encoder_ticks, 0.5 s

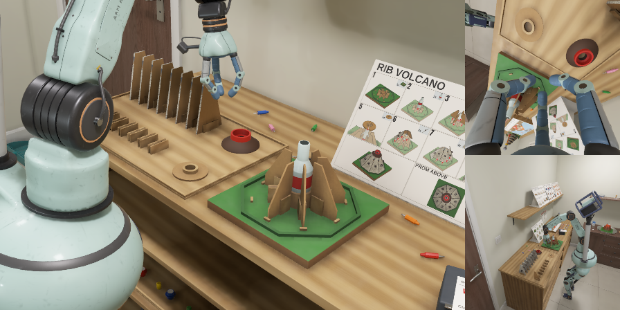R joints -20 22 101 -17 58 28, 447 108 1008, -3 -22 -97, 100 2 -4, 27, tips 0 -21 147, 19 11 147, -18 11 146. Torso joints 287. Base. Camera -453 -856 1567, 61 63 -49, 73 -69 3
1824,2298,3195,1859,2705,2367,27,0,-21,147,19,11,147,-18,11,146,287,0,0,2048

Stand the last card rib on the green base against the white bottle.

1633,2316,3192,1821,2623,2276,27,0,-21,147,19,11,147,-18,11,146,287,0,0,2048
